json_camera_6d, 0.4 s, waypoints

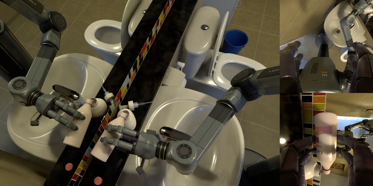R -104 160 745, -93 -15 35, -25 -43 -86, 54, tips 22 -36 175, 22 37 176, -22 36 175, -22 -37 175. L 313 147 285, 4 48 88, -37 -81 46, 151, tips 22 88 176, 22 -88 176, -22 -88 176, -22 88 176. Camera 856, -4 -48 -88
{"right": {"position": [-0.104, 0.160, 0.745], "rotation": [-0.282, 0.888, -0.364, -0.253, -0.435, -0.864], "gripper": 0.054, "thumb": [0.022, -0.036, 0.175], "index": [0.022, 0.037, 0.176], "middle": [-0.022, 0.036, 0.175], "ring": [-0.022, -0.037, 0.175]}, "left": {"position": [0.313, 0.147, 0.285], "rotation": [-0.928, 0.344, -0.141, -0.369, -0.809, 0.458], "gripper": 0.151, "thumb": [0.022, 0.088, 0.176], "index": [0.022, -0.088, 0.176], "middle": [-0.022, -0.088, 0.176], "ring": [-0.022, 0.088, 0.176]}}

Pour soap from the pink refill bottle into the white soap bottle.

{"right": {"position": [-0.104, 0.160, 0.745], "rotation": [-0.282, 0.887, -0.364, -0.252, -0.435, -0.864], "gripper": 0.040, "thumb": [0.022, -0.018, 0.170], "index": [0.022, 0.011, 0.169], "middle": [-0.022, 0.011, 0.168], "ring": [-0.022, -0.012, 0.168]}, "left": {"position": [0.313, 0.148, 0.284], "rotation": [-0.928, 0.344, -0.142, -0.369, -0.809, 0.458], "gripper": 0.151, "thumb": [0.022, 0.088, 0.176], "index": [0.022, -0.088, 0.176], "middle": [-0.022, -0.088, 0.176], "ring": [-0.022, 0.088, 0.176]}}
